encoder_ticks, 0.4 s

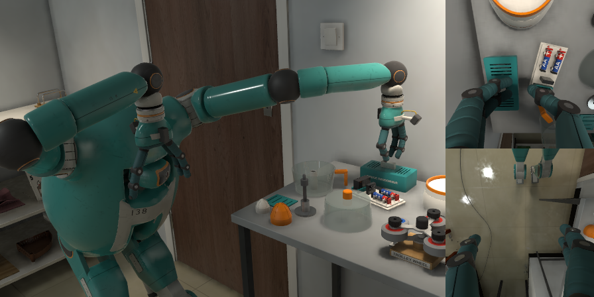R joints 131 68 -63 125 121 -99 1, 353 -117 209, 0 0 -100, 0 100 0, 126, tips 0 -75 146, 12 74 147, -12 74 147. L joints 130 37 118 48 -114 -89 31, 587 535 112, -1 0 -100, -9 -100 0, 24, tips 0 21 145, 12 -20 147, -12 -20 147. Torso joints 374. Base. Camera 1214 -751 643, -67 66 -33, 72 69 -8
3537,2821,1330,3465,3429,921,2057,126,0,-75,146,12,74,147,-12,74,147,3533,2470,3388,2597,754,1039,2397,24,0,21,145,12,-20,147,-12,-20,147,374,0,0,2048

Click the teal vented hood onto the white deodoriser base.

3535,2821,1329,3466,3428,923,2057,126,0,-75,146,12,74,147,-12,74,147,3509,2532,3375,2553,763,1025,2413,26,0,22,145,12,-20,147,-12,-20,147,375,0,0,2048
